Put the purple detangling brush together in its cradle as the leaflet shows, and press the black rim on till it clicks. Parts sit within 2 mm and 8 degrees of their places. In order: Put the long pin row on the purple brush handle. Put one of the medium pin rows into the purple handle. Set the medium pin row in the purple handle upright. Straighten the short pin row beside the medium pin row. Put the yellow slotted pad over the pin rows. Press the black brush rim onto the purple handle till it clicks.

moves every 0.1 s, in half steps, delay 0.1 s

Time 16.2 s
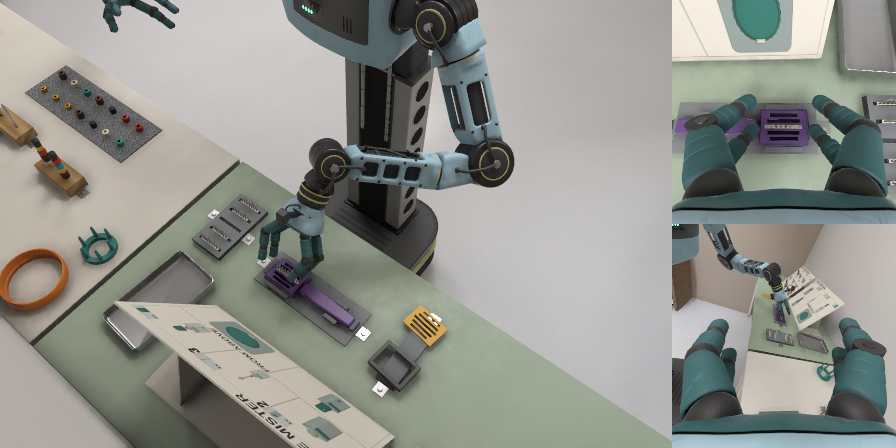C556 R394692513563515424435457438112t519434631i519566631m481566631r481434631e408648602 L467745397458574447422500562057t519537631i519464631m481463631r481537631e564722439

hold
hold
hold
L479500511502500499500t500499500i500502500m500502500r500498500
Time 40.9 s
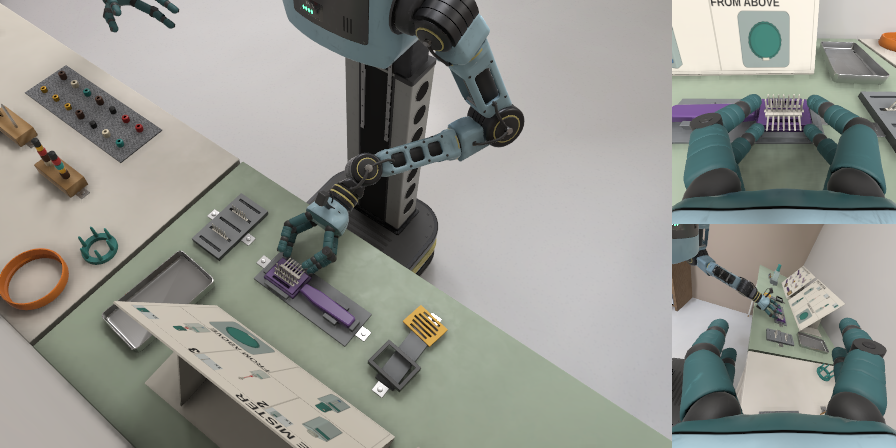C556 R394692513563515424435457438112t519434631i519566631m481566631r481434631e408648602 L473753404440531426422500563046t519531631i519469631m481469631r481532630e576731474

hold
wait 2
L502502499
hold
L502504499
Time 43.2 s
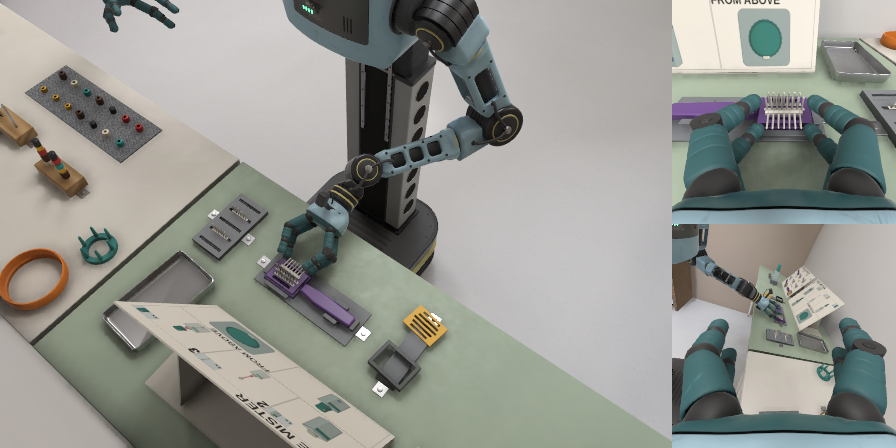C556 R394692513563515424435457438112t519434631i519566631m481566631r481434631e408648602 L473753404441531426422500563046t519531631i519469631m481468631r481532631e576732475

hold
L502500499
Lt500497500i500504500m500504500r500496500
Lt500495500i500505500m500505500r500495500
Lm500505500r500495500
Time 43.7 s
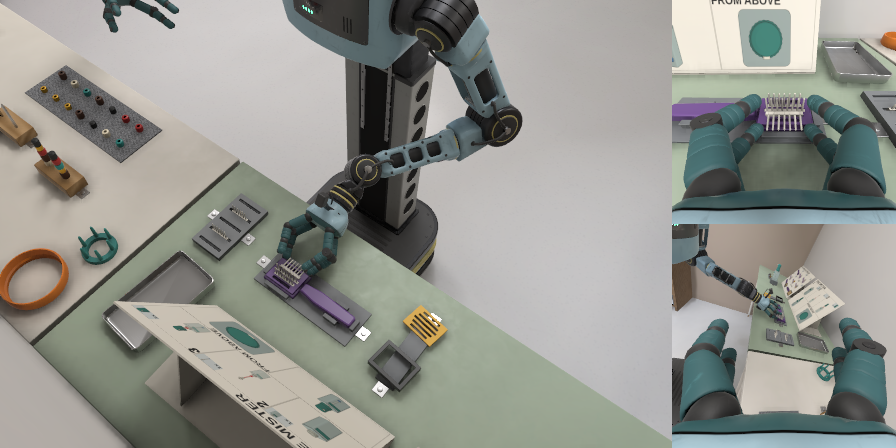C556 R394692513563515424435457438112t519434631i519566631m481566631r481434631e408648602 L473753404441531426422500562046t519531631i519469631m481468631r481532631e576732475

Lt500498500i500504499m500504499r500496499
Lt500497499i500507498m500508498r500492498
Lt500497499
Lt500495499i500507499m500509498r500490498
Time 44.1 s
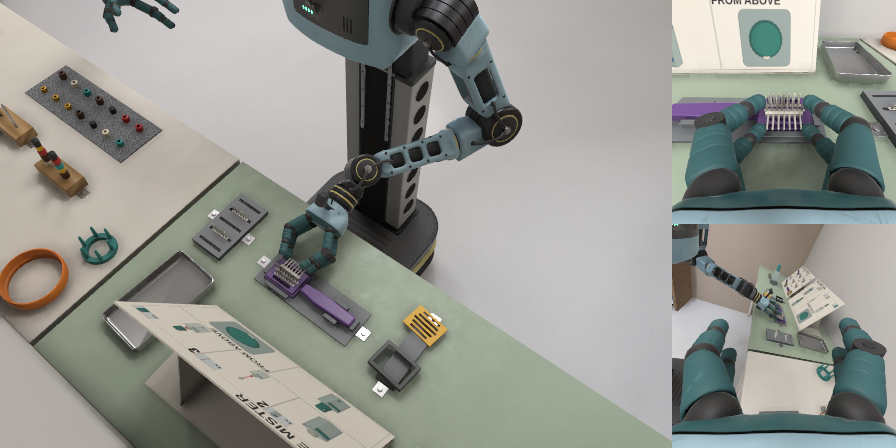C556 R394692513563515423435457438112t519434631i519566631m481566631r481434631e408648602 L473753404441531426422500562036t519527631i519475630m481472631r481529631e576732475

Lt500501501i500496501m500501500r500498500
Lm500502500
Lr500497500
Li500497501m500503500
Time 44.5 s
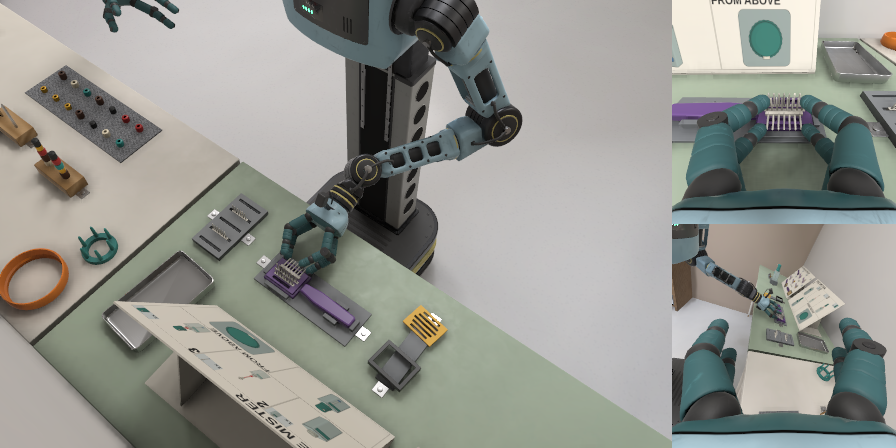C556 R394692513563515424435457438112t519434631i519566631m481566631r481434631e408648602 L473753404441531426422500562033t519525631i519476630m481472631r481529631e576732475

Lr500496500
L502500499m500504500r500495500
hold
Lr500494499
Lm500505500
Lr500494499
Lr500493499
Lm500506499
L501502497
Lr500492499
Lm500507498r500492498
L501500497502500499500
L501498497507500496500r500491498
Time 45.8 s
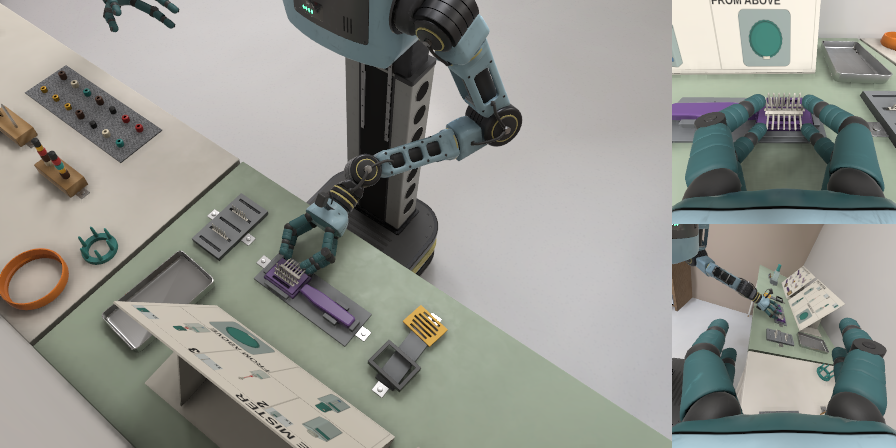C556 R394692513563515423435457438112t519434631i519566631m481566631r481434631e408648602 L473753404441531426422500562037t519526631i519473631m481472632r481528632e575732475

L499496496512500492500
L498494494517500488500m500508498
L497492492520500485500r500490498
L497492492521500482500
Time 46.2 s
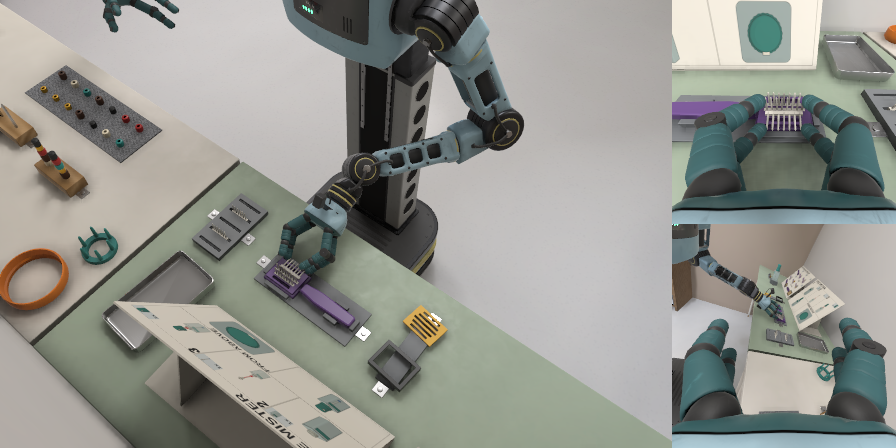C556 R394692513563515423435457438112t519434631i519566631m481566631r481434631e408648602 L473753403442537427422500562037t519526631i519473631m481472631r481528631e576731471

L496492493523500480500
L496492493525500479500m500508499
L496492493526500478500r500489498e472494442
L495492491528500478500m500509499
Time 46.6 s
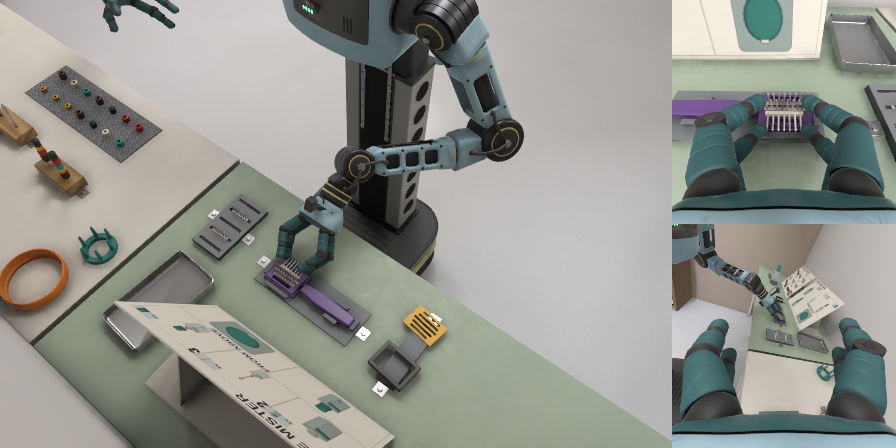C556 R394692513563515423435457438112t519434631i519566631m481566631r481434631e408648602 L472752403447553433421500562037t519526631i519473631m481472631r481528631e574730462

L496492493525502479500
L498494494516502486500m500510498r500489497
Lr500488497
hold
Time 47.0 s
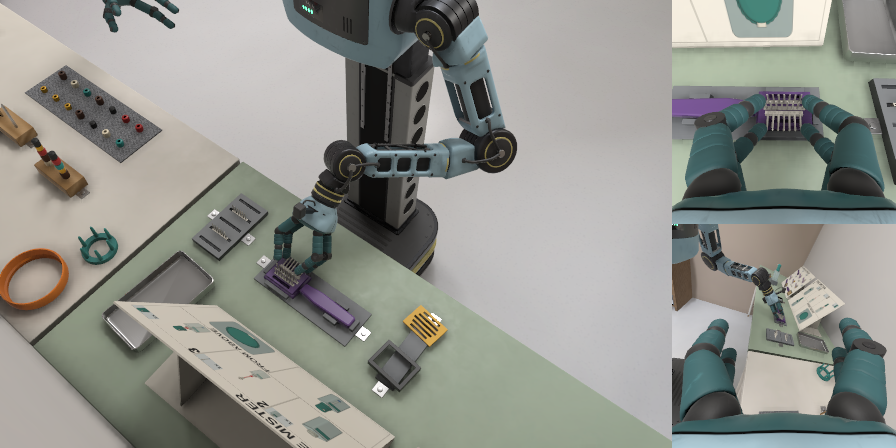C556 R394692513563515423434457438112t519434631i519566631m481566631r481434631e408648602 L471752402454567442422500562037t519526631i519473631m481472631r481528631e569730454

hold
Lm500511498
L502500499502500499500r500488497
L501500497511500494500m500511497
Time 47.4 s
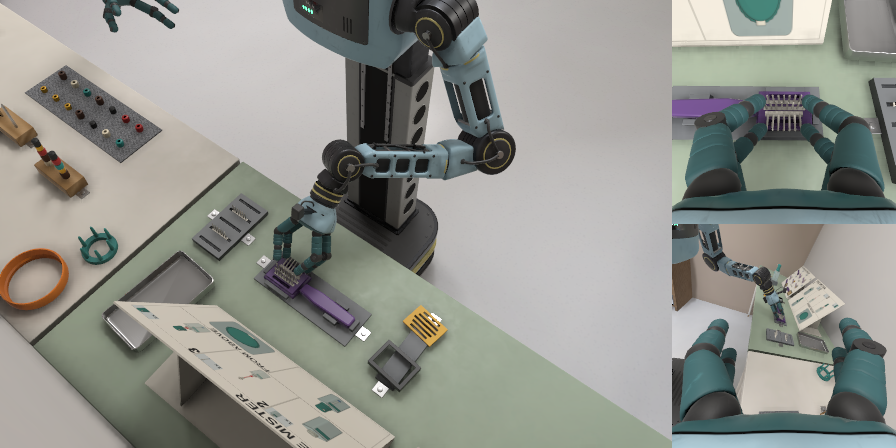C556 R394692513563515423435457438112t519434631i519566631m481566631r481434631e408648602 L471751402455568443422500562037t519526631i519473631m481472631r481528631e568730453

L498498494519500487500r500487497
L497496492525500481500m500512497
L495496491528500476500
L495494491531500475500
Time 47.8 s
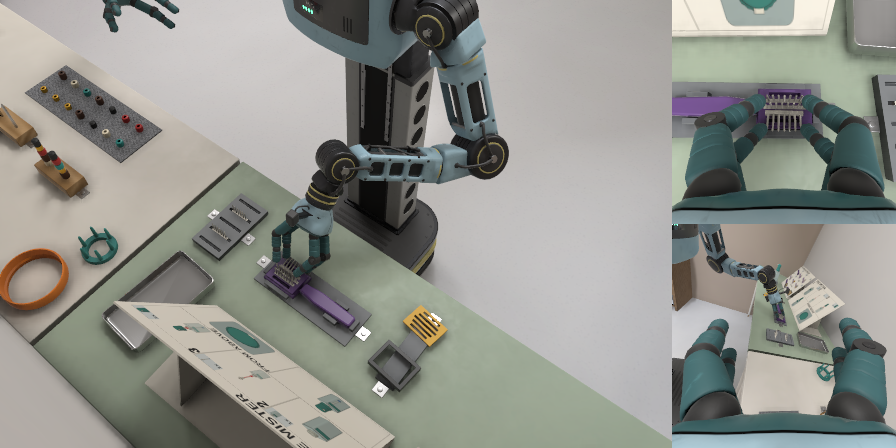C556 R394692513563515423435457438112t519434631i519566631m481566631r481434631e408648602 L471751401460577450422500562037t519526631i519473631m481473631r481528631e564730450

L493494492531500475500m500504499r500496499
L495494491533500474500m500494502r500507502
L496494493530500475500m500492502r500509502
L497494497521500482500m500492502r500508502
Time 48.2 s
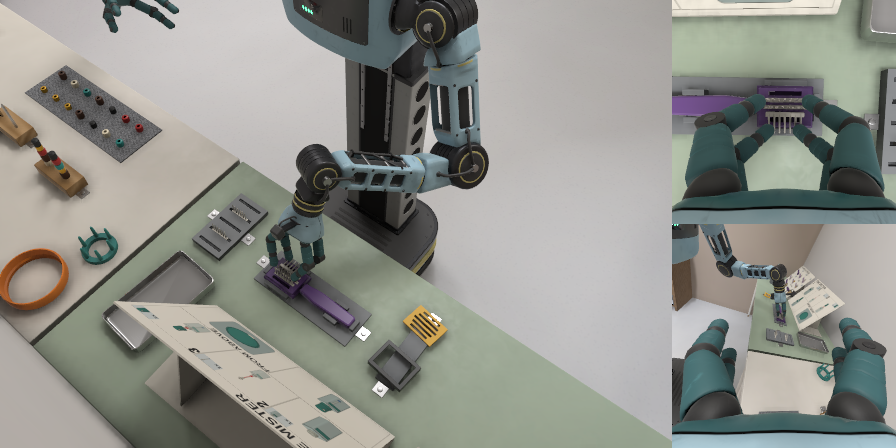C556 R394692513563515423434457438112t519434631i519566631m481566631r481434631e408648602 L470751399473590466422500562037t519526631i519473631m481479630r481520630e553729444

L499496498
hold
Lm500499500
hold
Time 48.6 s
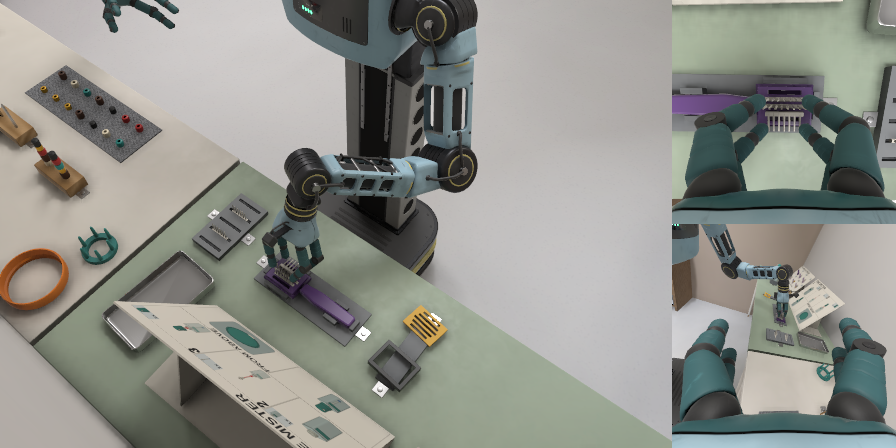C556 R394692513563515423435457438112t519434631i519566631m481566631r481434631e408648602 L469751399479594473422500562037t519526631i519473631m481474631r481526631e547727441

Lt500501500m500499500r500501500
L505498503492500507500t500506500i500495500m500495500r500506500
L509498508482500517500e546506516
L513498514472500524500
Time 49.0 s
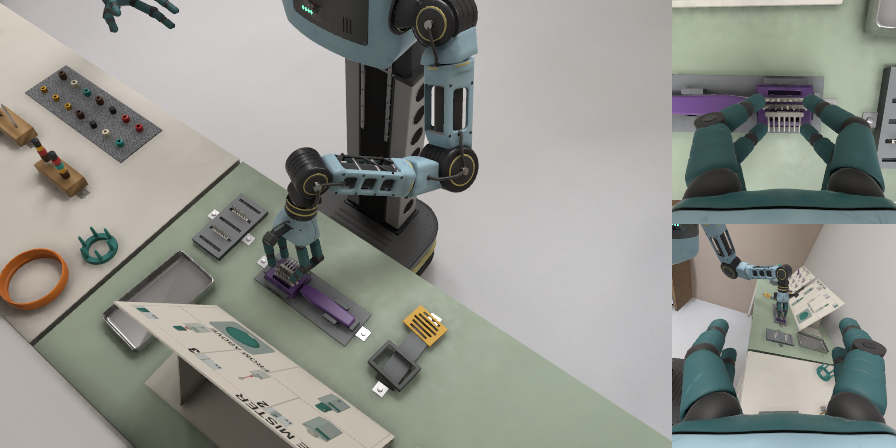C556 R394692513563515424435457438112t519434631i519566631m481566631r481434631e408648602 L469751399477593471422500562041t519529631i519472631m481472631r481528631e548728441

L516498516469500527500
L514500516467500528500
L513504513465500529500m500499500
L510506511465500529500
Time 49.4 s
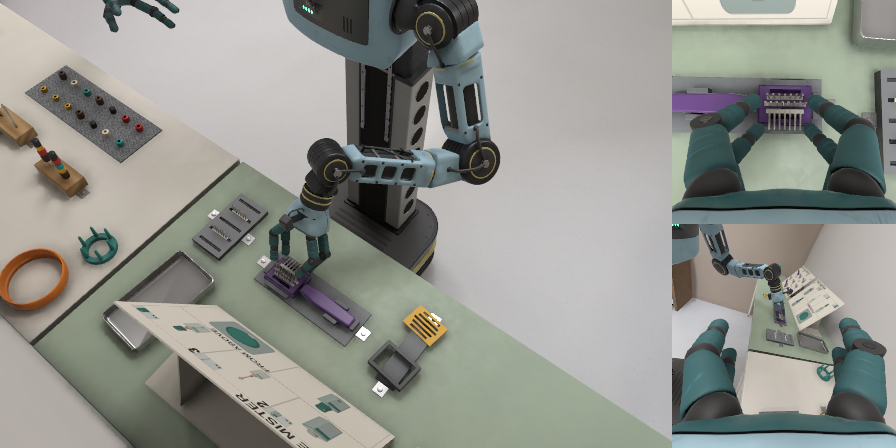C556 R394692513563515424435457438112t519434631i519566631m481566631r481434631e408648602 L471750401464581455421499562047t519532631i519469631m481469631r481531631e559729447

L510506509465500529500
L510506509465500529500
L510506509465500529500e551496550
L509506508465500529500
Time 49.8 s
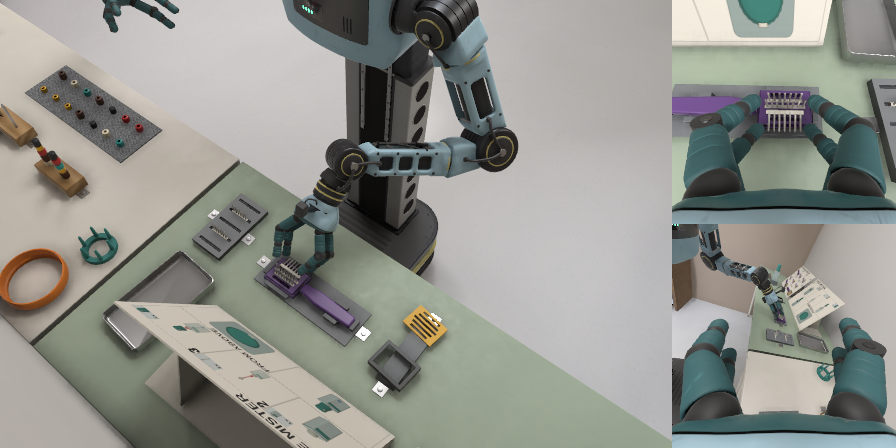C556 R394692513563515424435457438112t519434631i519566631m481566631r481434631e408648602 L472751402452563440421499562047t519532631i519469631m481469631r481532631e570730456

L507506508465502529500
L507508508465502527500
L507508508465500529500
L507506508465500529500e485522619
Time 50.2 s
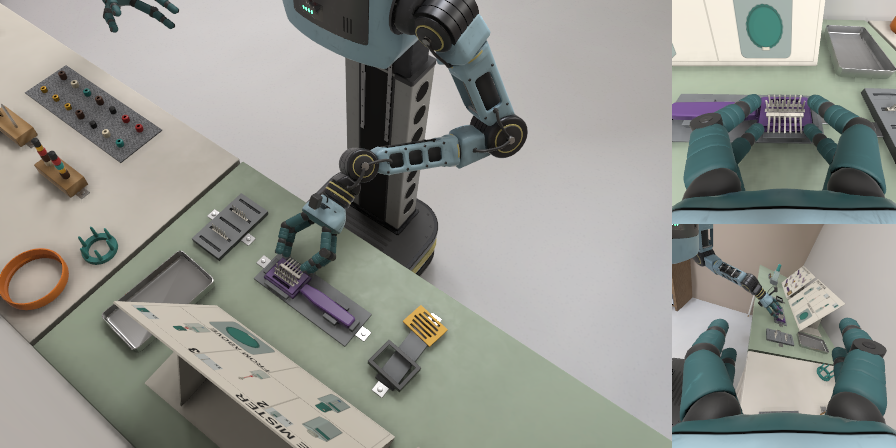C556 R394692513563515424435457438112t519434631i519566631m481566631r481434631e408648602 L473752403444544430422499562047t519532631i519469631m481469631r481532631e576730465

L509506508465500529500e458526649
L509508508473500520500
L509510508
L506506504493498504500
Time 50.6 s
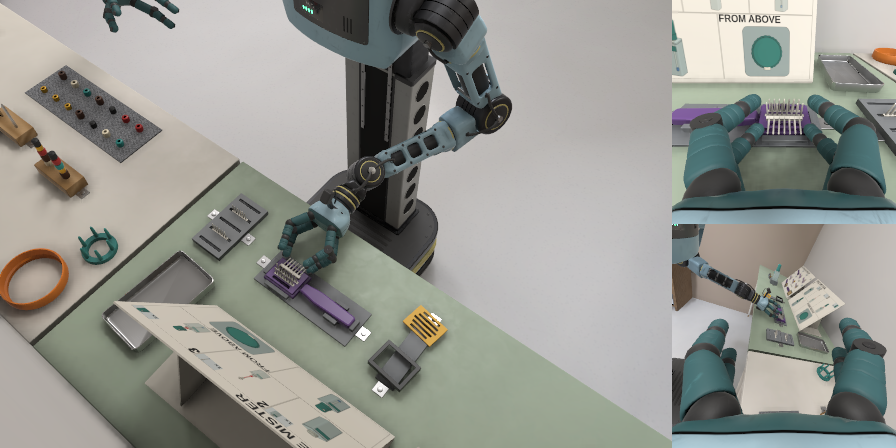C556 R394692513563515424435457438112t519434631i519566631m481566631r481434631e408648602 L473752404438520424422499563047t519532631i519469631m481469631r481532631e572733486

hold
hold
hold
L501502497
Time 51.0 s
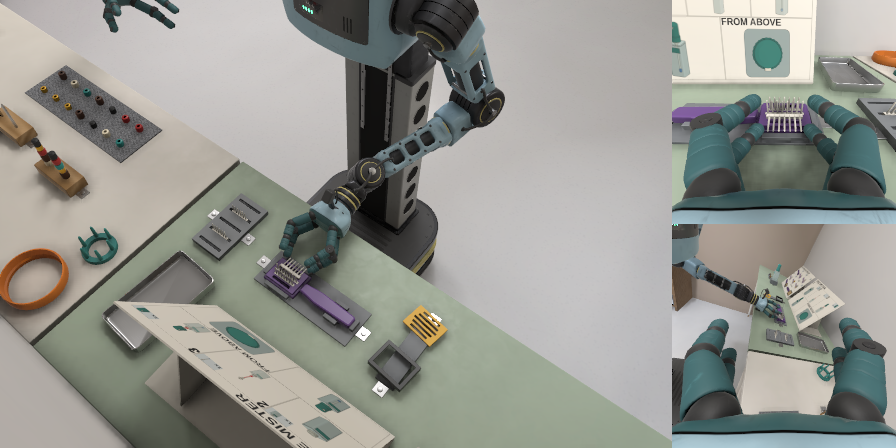C556 R394692513563515424435457438112t519434631i519566631m481566631r481434631e408648602 L474752405439518423422500562047t519532631i519469631m481469631r481532631e569734491

L501506497498502501500e487502511
L501506497e484504516
L501506497e484504516
hold
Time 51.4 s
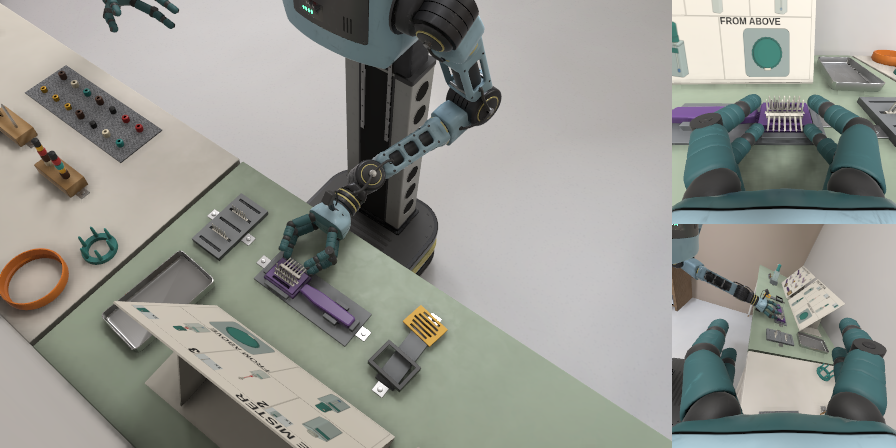C556 R394692513563515424435457438112t519434631i519566631m481566631r481434631e408648602 L473753404438517424422500563047t519532631i519469631m481469631r481532631e568734493

hold
L502500499
hold
Li500501500m500501500r500499500
Lt500499500i500502500m500502500r500498500
hold
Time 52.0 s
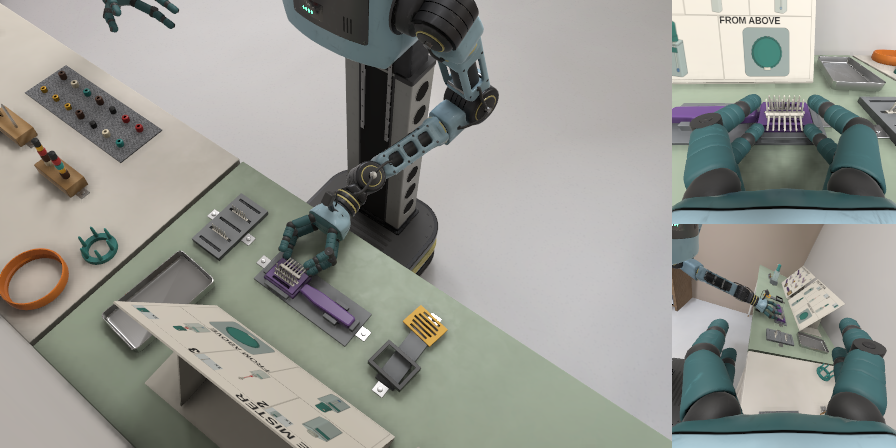C556 R394692513563515423435457438112t519434631i519566631m481566631r481434631e408648602 L473754404438517424422500563047t519532631i519469631m481469631r481532631e567735494

hold
Lt500499500
Lt500498500i500501500m500502500r500499500
hold
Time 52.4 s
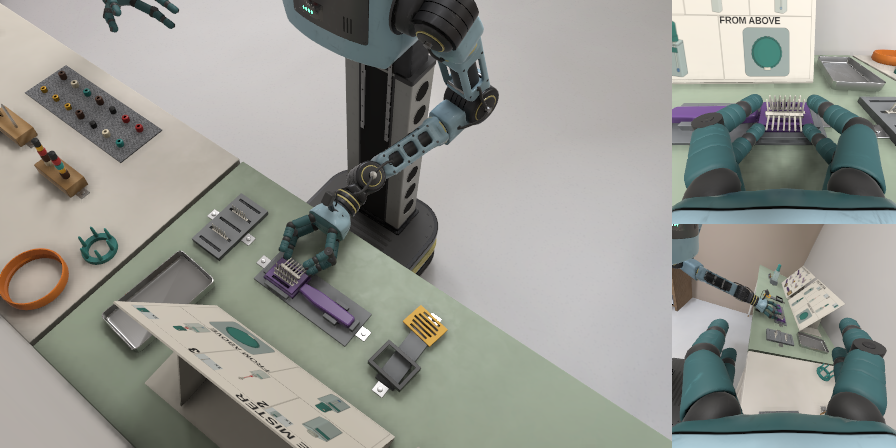C556 R394692513563515424435457438112t519434631i519566631m481566631r481434631e408648602 L473754404438517423422500563045t519531631i519470631m481470631r481530631e567735494

Lt500499500
Lt500499500
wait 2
L502500499502498499500
Lm500502500
L502496499509498495500
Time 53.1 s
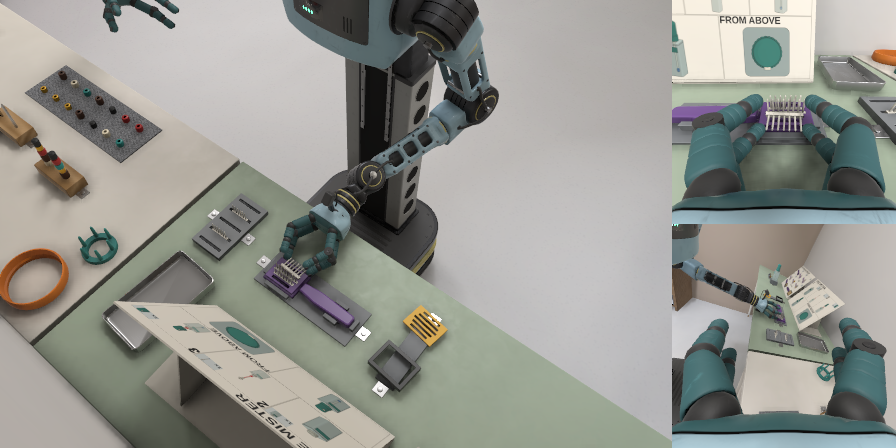C556 R394692513563515423435457438112t519434631i519566631m481566631r481434631e408648602 L473754404438517423422500563042t519529631i519471631m481470631r481530631e567735494

L499494498515498489500
L497492497520496485500r500499500
L497494497523496482500m500502500
L495492497523496480500
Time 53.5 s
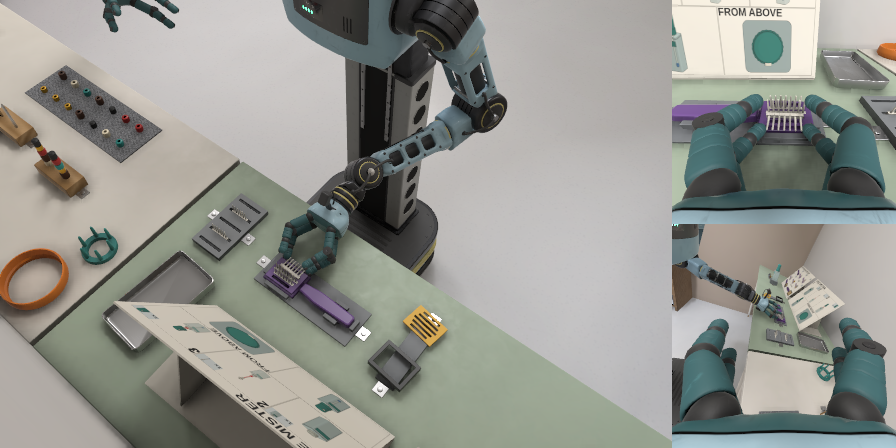C556 R394692513563515423435457438112t519434631i519566631m481566631r481434631e408648602 L473753404441525424421499561042t519529631i519471631m481471631r481530631e571734486

L493492498523496480500r500498500
hold
L498498501m500501499
hold
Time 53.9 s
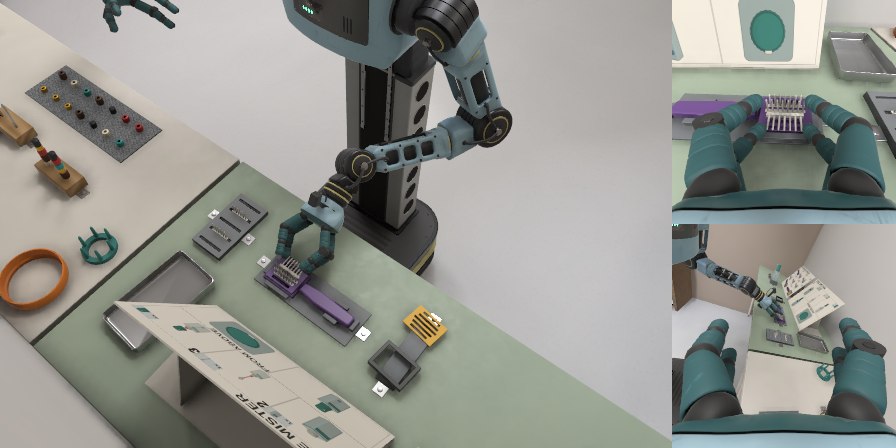C556 R394692513563515423435457438112t519434631i519566631m481566631r481434631e408648602 L472752404446541426419501559042t519529631i519471631m481471631r481530631e571734476

L502500499502500499500r500498500
hold
Lm500502500
hold
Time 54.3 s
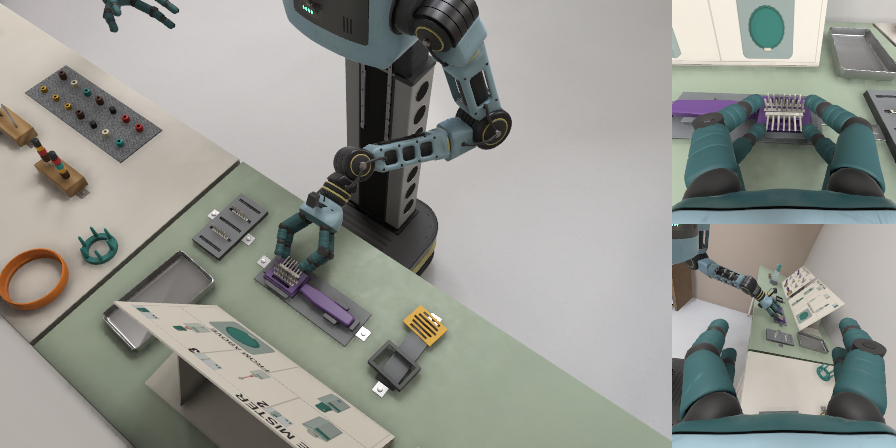C556 R394692513563515423435457438112t519434631i519566631m481566631r481434631e408648602 L472752404447542427419501559042t519529631i519471631m481471631r481529631e571734475

L501496497505500496500e502496480
L501494496515502489500
L497492492525502481500
L495490491530502477500r500498499
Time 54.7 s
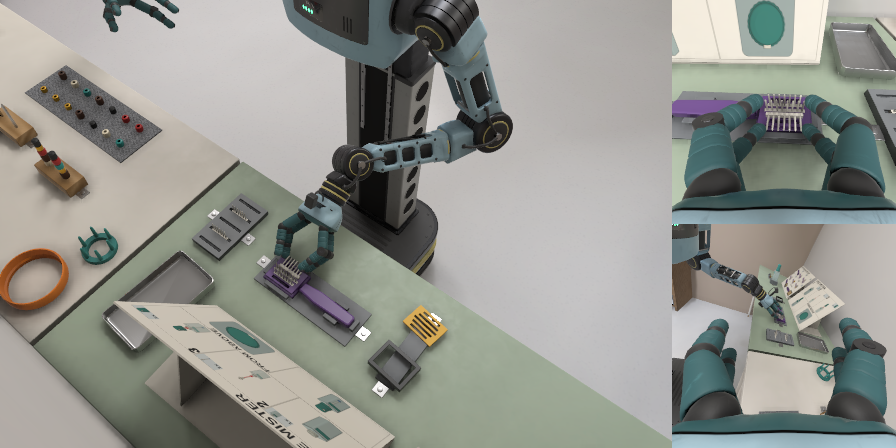C556 R394692513563515423435457438112t519434631i519566631m481566631r481434631e408648602 L472752403448548429420501560042t519529631i519471631m481471631r481529631e571734473

L495490491531502475500
L496490493531502475500
L496492493533502474500
L493492492533502474500r500498500e438498443
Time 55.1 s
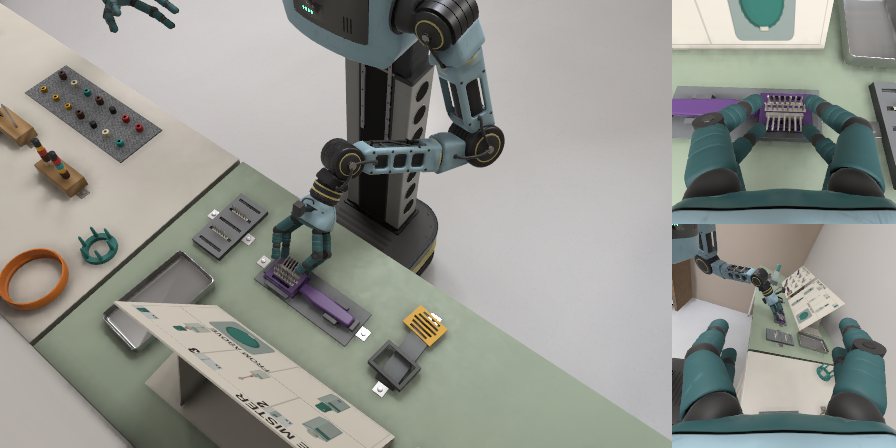C556 R394692513563515423434457438112t519434631i519566631m481566631r481434631e408648602 L471751402456567440420501560042t519529631i519471631m481471631r481529631e565734463

L493492492533500474500e434496442
L493492492533500472500
L496494493526500478500
L499494496516500486500
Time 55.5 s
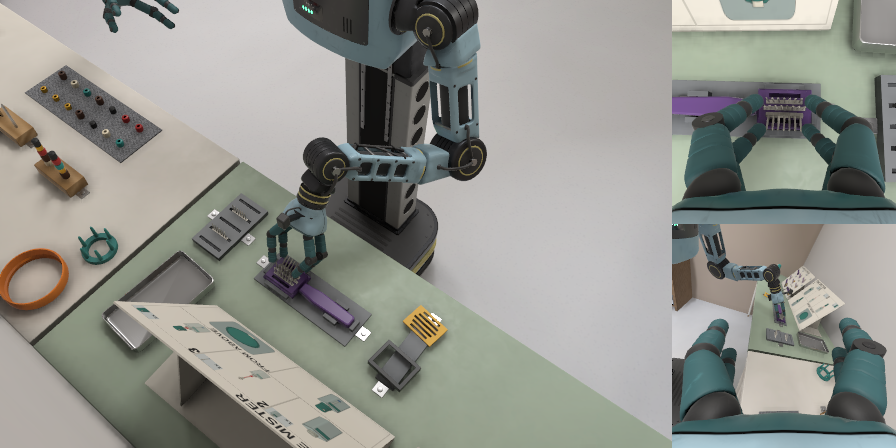C556 R394692513563515423434457438112t519434631i519566631m481566631r481434631e408648602 L470751401466581453420502561042t519529631i519471631m481471631r481529631e554734453

Lm500503500
Lr500497500
hold
hold
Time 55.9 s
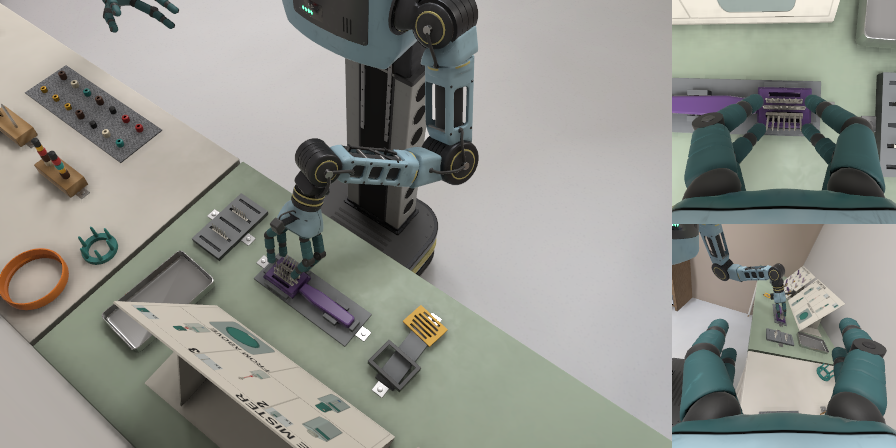C556 R394692513563515423435457438112t519434631i519566631m481566631r481434631e408648602 L469750400471587459421502561042t519529631i519471631m481471631r481529631e550733450

hold
L501500497504500499500
L501500497507500496500
L498500494515500489500
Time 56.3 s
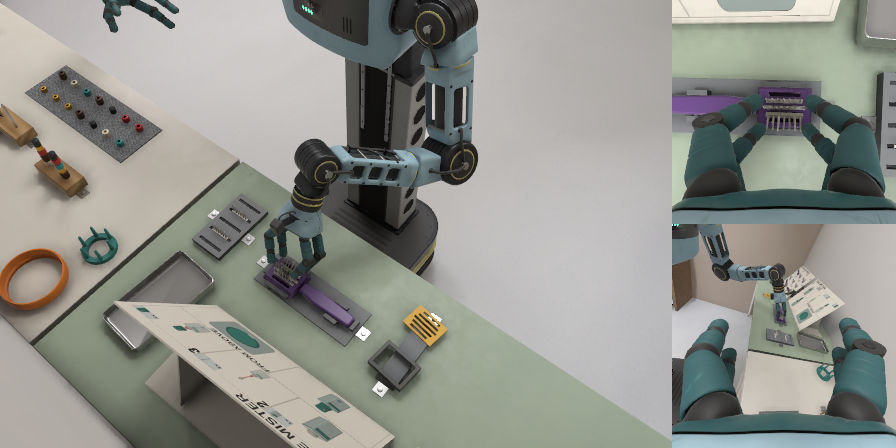C556 R394692513563515423435457438112t519434631i519566631m481566631r481434631e408648602 L469750400472587460421502561042t519529631i519471631m481471631r481529631e549733450

L495500491521500482500
L494500487528500478500
L492500488530500475500
L492500488531500475500r500498499
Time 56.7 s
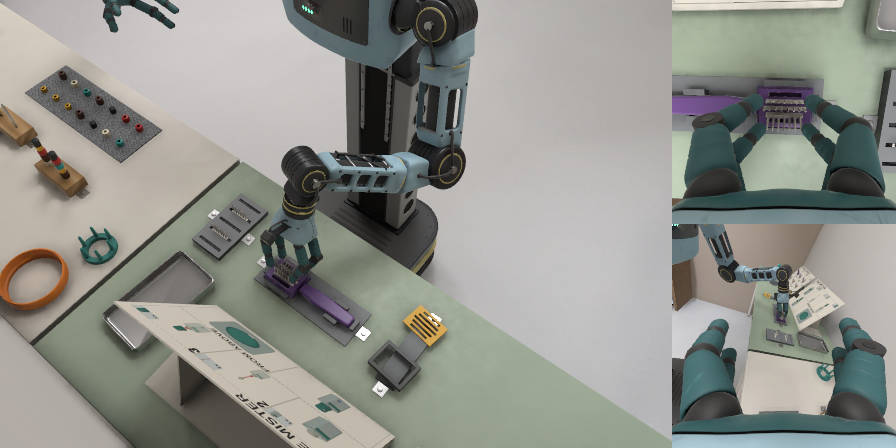C556 R394692513563515423434457438112t519434631i519566631m481566631r481434631e408648602 L468751399481594472421502561042t519529631i519471631m481471631r481529631e543731446

L494500489530500475500
L496500493521500482500
L499498498
hold
